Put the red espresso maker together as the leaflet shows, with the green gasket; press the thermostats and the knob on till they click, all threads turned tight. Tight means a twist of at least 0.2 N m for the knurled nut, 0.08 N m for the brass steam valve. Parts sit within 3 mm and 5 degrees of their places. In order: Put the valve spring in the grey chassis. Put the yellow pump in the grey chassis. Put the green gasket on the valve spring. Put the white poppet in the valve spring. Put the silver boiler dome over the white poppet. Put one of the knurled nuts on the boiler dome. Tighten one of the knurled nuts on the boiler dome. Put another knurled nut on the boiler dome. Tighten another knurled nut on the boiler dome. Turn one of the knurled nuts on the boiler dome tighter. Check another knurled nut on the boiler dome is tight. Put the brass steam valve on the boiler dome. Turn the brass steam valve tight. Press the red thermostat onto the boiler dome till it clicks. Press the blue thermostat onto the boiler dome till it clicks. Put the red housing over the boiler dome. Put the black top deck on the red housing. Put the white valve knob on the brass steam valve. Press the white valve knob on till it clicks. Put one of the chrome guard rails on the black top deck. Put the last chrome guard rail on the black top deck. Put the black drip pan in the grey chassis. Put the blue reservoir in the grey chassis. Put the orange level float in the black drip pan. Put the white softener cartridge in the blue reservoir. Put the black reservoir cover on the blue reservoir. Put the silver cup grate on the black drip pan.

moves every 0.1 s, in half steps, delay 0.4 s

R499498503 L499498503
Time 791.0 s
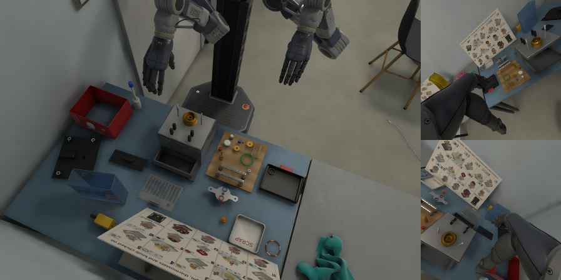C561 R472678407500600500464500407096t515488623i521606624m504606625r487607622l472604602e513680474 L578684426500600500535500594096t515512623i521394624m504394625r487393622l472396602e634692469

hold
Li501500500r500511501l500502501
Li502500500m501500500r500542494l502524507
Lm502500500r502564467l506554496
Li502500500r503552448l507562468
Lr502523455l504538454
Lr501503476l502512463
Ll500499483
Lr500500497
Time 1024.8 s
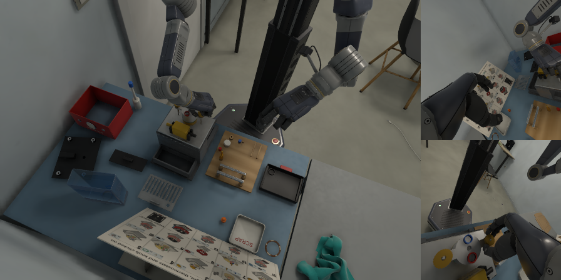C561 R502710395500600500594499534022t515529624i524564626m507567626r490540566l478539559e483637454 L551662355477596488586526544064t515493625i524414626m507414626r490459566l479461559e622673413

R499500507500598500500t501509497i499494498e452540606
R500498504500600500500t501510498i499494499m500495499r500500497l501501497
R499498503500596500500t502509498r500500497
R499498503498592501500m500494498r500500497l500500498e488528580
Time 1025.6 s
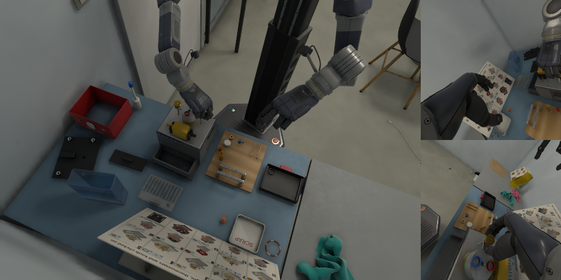C561 R502710396500600501572501430019t515531624i524564626m506566625r490540561l479540556e470649487 L551662355477596488586526544064t515493625i524414626m507414626r490459566l479461559e622673413

R501498502500584500500
R500498500499590503500
R502498499499596503500r499501499l500501498
R500498500501600502500e560532456
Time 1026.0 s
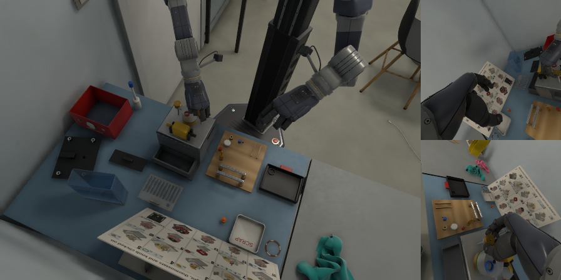C561 R503710395501600501509501400019t515531624i524563625m506565625r490541558l479541553e475656496 L551662355477597488586526544064t515493625i524414626m507414626r490459566l479461559e622673413

R500498500501600502500
R499498498501600502500r500502499e537496419
R499498498501596502500
R500498500501562502500
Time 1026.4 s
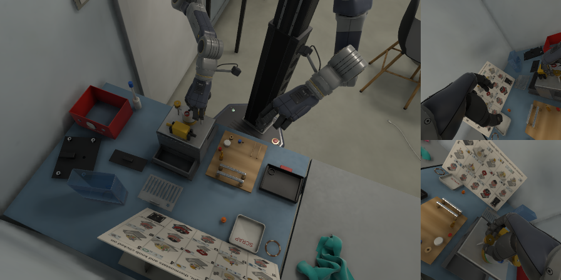C561 R503710395501600500439501420019t515530624i524563625m506565625r490542556l478542551e490667492 L551662355477597488586526544064t515493625i524414626m507414626r490459566l479461559e622673413

R501496502501522502500
Rt503511497i499496499m500496499
R499498503500500500500t503509498i499497499m500497499
Rt502506499i500498500m500498500
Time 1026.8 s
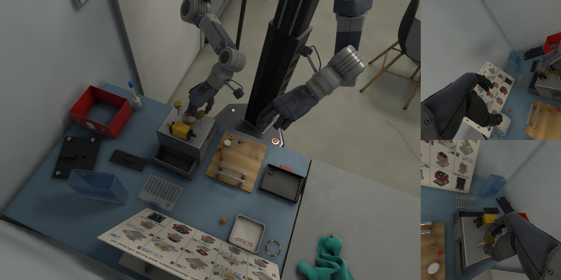C561 R503710395501600500406501465019t514530624i524562625m506564625r490543556l478542551e497666477 L551663355477597488586526544064t515493625i524414626m507414626r490459566l479461559e622673413

Rt500502500i500499500m500499500
Rt499499500i500500499m500501500
Rt499498500i500502500m500502500
Rt500497500i500503500m500503500
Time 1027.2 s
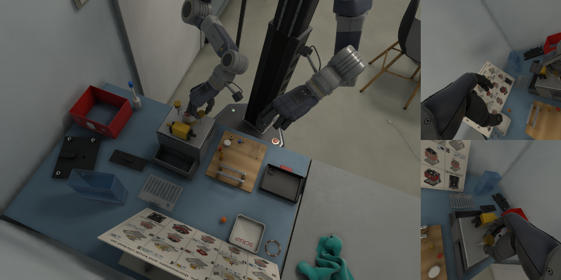C561 R503710395500600500406501465020t515529624i524563625m506565625r490543556l478542551e497666477 L551662355477597488586526544064t515493625i524414626m507414626r490459566l479461559e622673413

Ri500503500m500503499
Rm500501500
Ri500503500m500501500r500498504l500498504
Rr500499503l500499503
Rr500498507l501498506
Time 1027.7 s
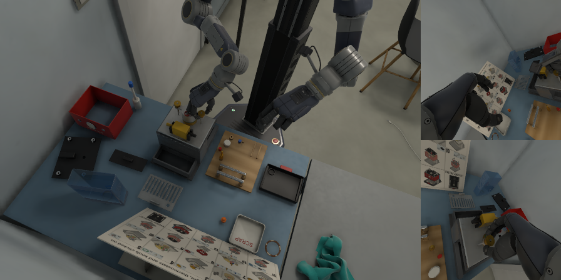C561 R502710395500600500406501465026t514526624i524566625m506568625r490543556l478542551e497666476 L551662355477597488586526544064t515493625i524414626m507414626r490459566l479461559e622673413

R499500503500498500500t501499500r500499504l501500503
R499500503500492500500r500500504l500500503
R500498504500484500500r500500502l500500502
R500500504500452500500r500500502e480508541
R500500504499418498500
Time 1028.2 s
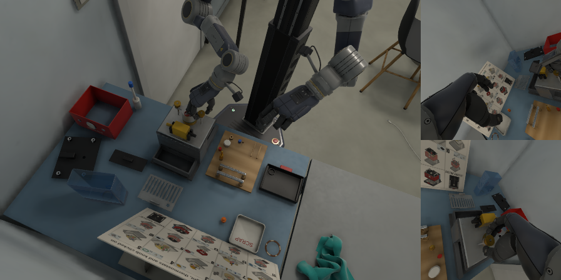C561 R502710395500600501406501465028t515526624i524568625m506569625r490541562l479540556e497666477 L551662355477597488586526544064t515493625i524414626m507414626r490459566l479461559e622673413

R499500507499404498500r500500502l500500501e464504578
R501498506497400499500r500499501
R500498504497400499500r500499501e442472547
R500498504499400498500l501500501
